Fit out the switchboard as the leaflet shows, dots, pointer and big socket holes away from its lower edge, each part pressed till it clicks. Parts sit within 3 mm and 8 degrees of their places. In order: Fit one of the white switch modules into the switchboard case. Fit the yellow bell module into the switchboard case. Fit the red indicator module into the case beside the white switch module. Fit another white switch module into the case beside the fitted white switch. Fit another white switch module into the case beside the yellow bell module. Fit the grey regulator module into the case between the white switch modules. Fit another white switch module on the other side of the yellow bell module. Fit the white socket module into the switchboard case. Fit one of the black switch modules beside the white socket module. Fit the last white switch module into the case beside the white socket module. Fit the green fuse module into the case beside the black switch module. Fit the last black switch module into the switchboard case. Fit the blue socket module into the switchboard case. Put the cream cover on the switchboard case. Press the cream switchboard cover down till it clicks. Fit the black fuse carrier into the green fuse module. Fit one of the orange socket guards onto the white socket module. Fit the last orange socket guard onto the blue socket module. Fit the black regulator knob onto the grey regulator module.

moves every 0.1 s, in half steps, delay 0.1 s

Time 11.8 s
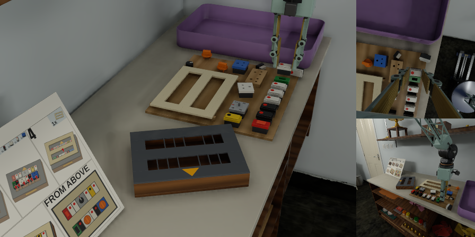C534 R581669577499600500594501466044e639508510

R446444403499452498500
R438462392499446498500
R437472387498442497500
R436482386496440498500
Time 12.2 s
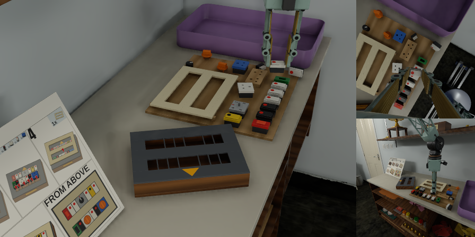C534 R570658557500600501600500500044e635497496

R436486386497440500500
R436494386496440501500
R436498386496438501500
R433500385497438500500
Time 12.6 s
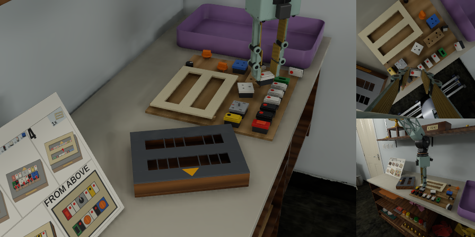C534 R557656534500600501591500542044e627492482

R433502385497438500500
R435504384498438501500
R436508386497438502500
R436510386497438502500
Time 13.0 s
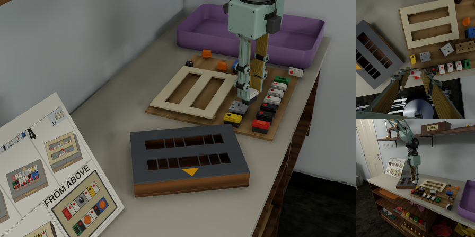C534 R543656510500600501563499578044e619491468

R436514386496438501500
R436516386498438501500
R437516387498440501500
R442520394498444501500
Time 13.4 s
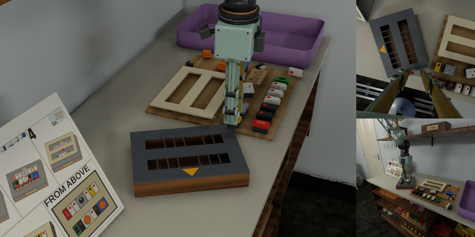C534 R530659487500600501522499597044e610493455

R447522408497450502500
R461522430497462502500
R475520456497476502500
R487520479497488502500
